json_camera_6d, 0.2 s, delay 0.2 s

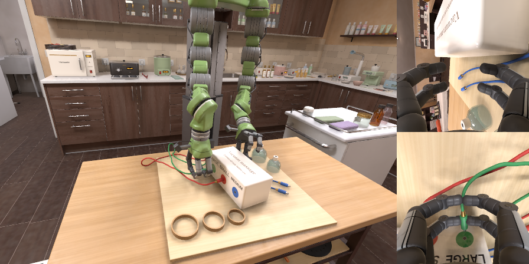R -2 154 719, -6 91 41, -40 -40 83, 0, tips 19 -7 130, 18 7 130, -18 11 128, -18 -9 129. L 199 93 767, 1 78 -62, -24 61 76, 50, tips 19 33 132, 18 -33 132, -18 -33 132, -18 33 132. Base. Camera 479, 5 -91 -41
{"right": {"position": [-0.002, 0.154, 0.719], "rotation": [-0.916, 0.116, -0.384, -0.397, -0.397, 0.827], "gripper": 0.000, "thumb": [0.019, -0.007, 0.130], "index": [0.018, 0.007, 0.130], "middle": [-0.018, 0.011, 0.128], "ring": [-0.018, -0.009, 0.129]}, "left": {"position": [0.199, 0.093, 0.767], "rotation": [-0.972, -0.142, -0.189, -0.236, 0.607, 0.759], "gripper": 0.050, "thumb": [0.019, 0.033, 0.132], "index": [0.018, -0.033, 0.132], "middle": [-0.018, -0.033, 0.132], "ring": [-0.018, 0.033, 0.132]}, "base": [0.000, 0.000, 0.000]}

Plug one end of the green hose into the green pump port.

{"right": {"position": [0.007, 0.153, 0.723], "rotation": [-0.919, 0.106, -0.380, -0.389, -0.396, 0.832], "gripper": 0.000, "thumb": [0.019, 0.016, 0.109], "index": [0.018, -0.027, 0.097], "middle": [-0.018, -0.020, 0.101], "ring": [-0.018, 0.023, 0.099]}, "left": {"position": [0.193, 0.095, 0.765], "rotation": [-0.973, -0.135, -0.187, -0.230, 0.602, 0.764], "gripper": 0.049, "thumb": [0.019, 0.033, 0.132], "index": [0.018, -0.033, 0.132], "middle": [-0.018, -0.033, 0.132], "ring": [-0.018, 0.033, 0.132]}, "base": [0.000, 0.000, 0.000]}
